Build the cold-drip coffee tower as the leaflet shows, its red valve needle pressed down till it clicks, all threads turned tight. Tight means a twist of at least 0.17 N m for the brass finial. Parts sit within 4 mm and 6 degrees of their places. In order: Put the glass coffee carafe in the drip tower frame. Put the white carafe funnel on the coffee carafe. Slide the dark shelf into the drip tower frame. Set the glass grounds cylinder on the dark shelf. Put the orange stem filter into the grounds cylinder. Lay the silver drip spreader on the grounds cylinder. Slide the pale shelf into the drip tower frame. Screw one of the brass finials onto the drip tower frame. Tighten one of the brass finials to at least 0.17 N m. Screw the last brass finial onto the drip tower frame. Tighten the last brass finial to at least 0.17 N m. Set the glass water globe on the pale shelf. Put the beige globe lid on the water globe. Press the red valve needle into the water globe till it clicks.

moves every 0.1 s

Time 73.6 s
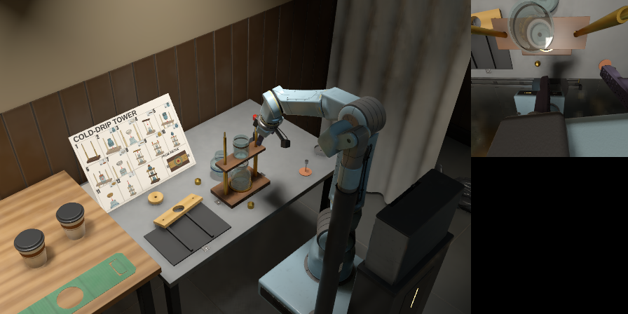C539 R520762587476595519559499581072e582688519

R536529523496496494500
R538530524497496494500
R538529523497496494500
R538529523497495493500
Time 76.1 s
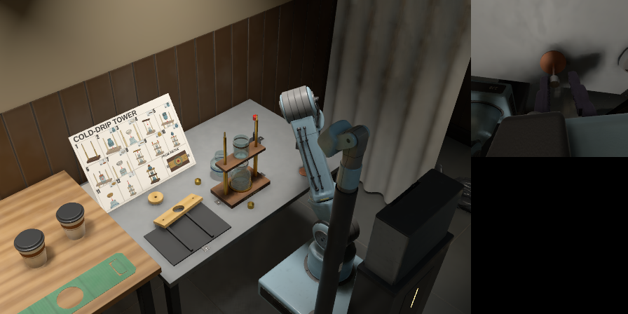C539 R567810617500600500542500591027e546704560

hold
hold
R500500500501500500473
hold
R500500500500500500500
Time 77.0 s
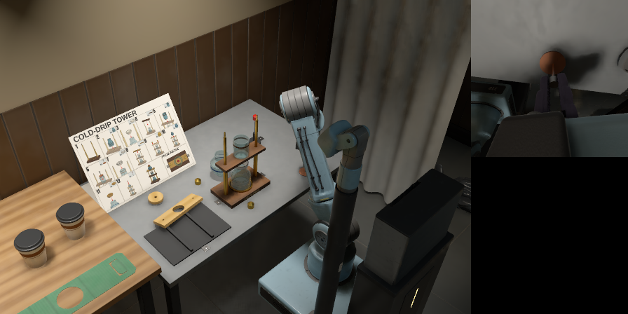C539 R567810617500600501542499591012e546704560

R502488499
R509480495
R520475489499500500500e513487483
R516470484499499500500e514484474
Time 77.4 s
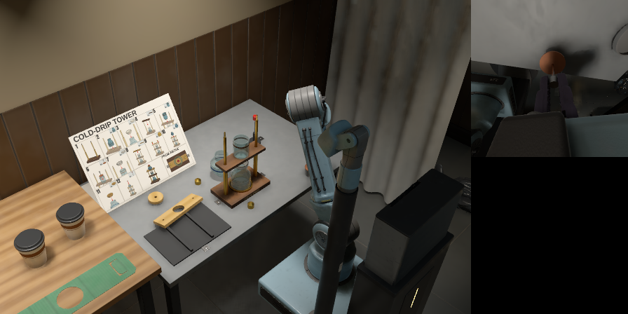C539 R572802614500600501542500591012e550700554

R496465482e513482463
R478460481500498500500e513482457
R467460482
R463462483499498500500
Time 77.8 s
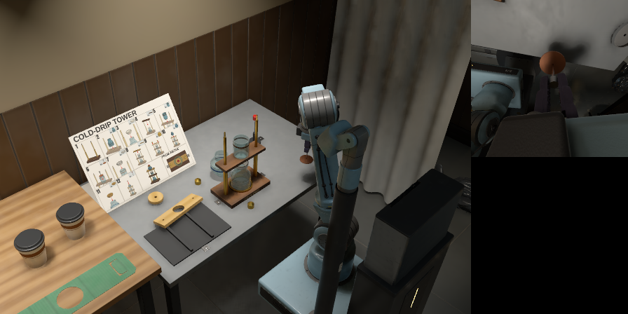C539 R565785607500600501540499592012e556693537

R462462484
R462462484500498500500
R462461483500498500500
R463462483
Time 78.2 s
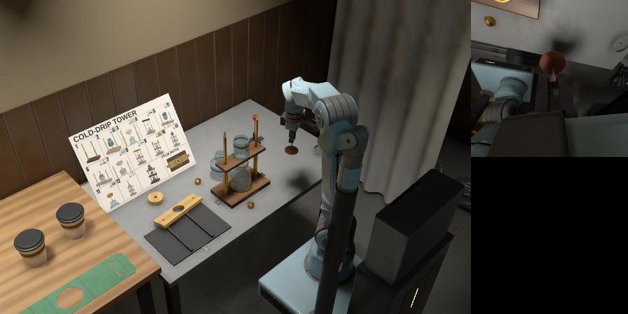C539 R547767599500600501537500593012e567689525

R461461483499498500500
R461463485
R458464486500498500500
R454469489500498500500
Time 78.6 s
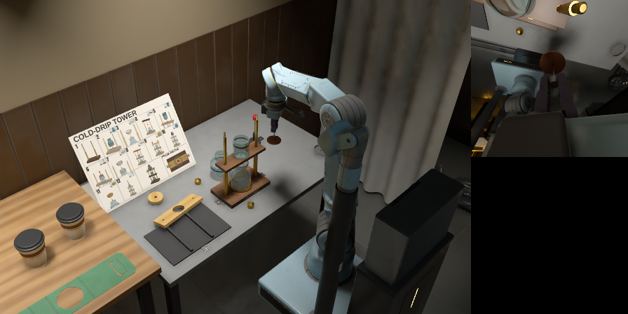C539 R532752593500600501535499594012e570688522

R451478494499498500500
R447487500499497501500
R448496505
R458504507500499500500
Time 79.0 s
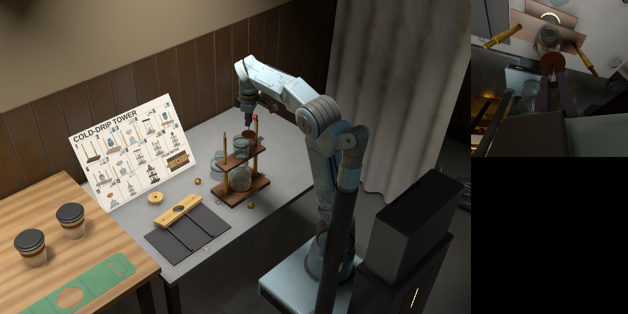C539 R508746593500600500532500595012e555691525

R476511505500499500500
R491511503
R498506501
hold
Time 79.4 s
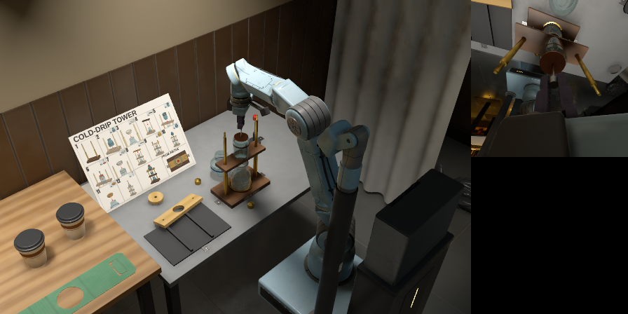C539 R504750594500600500531500595012e548693526

R500500500
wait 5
R500502500501500500500
R500504500
R500504501
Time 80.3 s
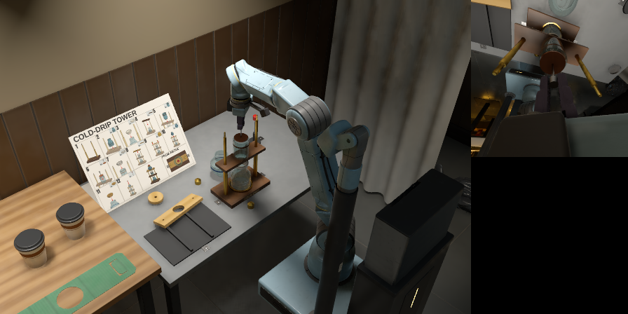C539 R504750594500600501531499595012e548693526

R501504501
R501505500e497501498
R500504499
R499503500
